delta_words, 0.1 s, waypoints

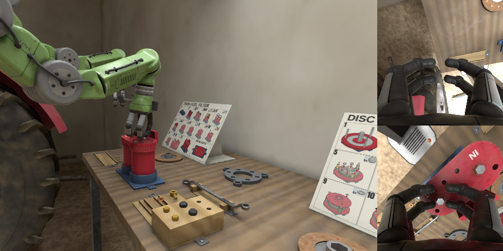R -170 153 759, -14 99 2, 15 0 99, 18, tips 18 -17 131, 18 17 131, -18 18 130, -18 -17 131. L -367 77 1182, 0 100 -1, 33 0 -94, 15, tips 19 15 131, 18 -16 131, -18 -15 131, -18 16 131. Base. Camera 1109, 0 14 99, 100 -2 0

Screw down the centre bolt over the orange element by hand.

R right 1 near 9 ccw 29 close 1t500500500i500500500m500499500r500500500 L right 1 open 1t500500500i500500500m500501500r500499500 B500500500
